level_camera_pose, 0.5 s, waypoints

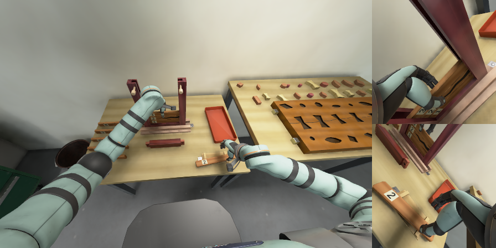R 193 545 241, 0 100 0, -22 0 98, 49, tips 13 8 104, 18 70 105, 4 70 106. L -113 493 443, 0 100 -4, 4 -4 -100, 30, tips 13 -18 104, 18 -61 105, 4 -60 105. Base. Camera 1345, 1 80 60, 100 -1 0
R548636310500600500478500598049t500500500i500500500m500500500 L472623361500600496504496400030t500500500i500500500m500500500 B500500500

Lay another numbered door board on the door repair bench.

R548636310500600500478500598048t499500499 L472624361500600496504496400021t500494500i501504500m499505499
